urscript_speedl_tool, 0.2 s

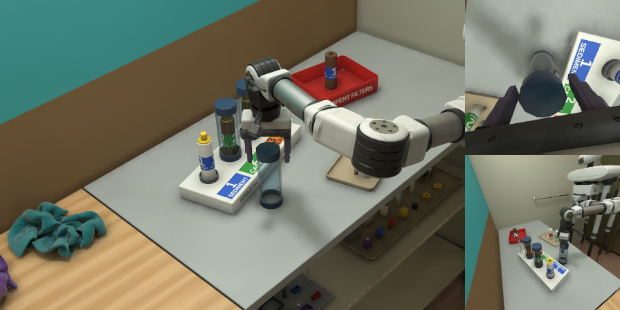R 7 959 1298, -1 100 1, -100 -1 10, 77. Base. Camera 1949, -5 59 81, 100 8 0

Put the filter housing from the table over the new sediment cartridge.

speedl(in_tool([0.000, 0.000, 0.059, 0.00, 0.00, 0.00]), a=5)
rq_move(76)
set_base([0.000, 0.000, 0.00])
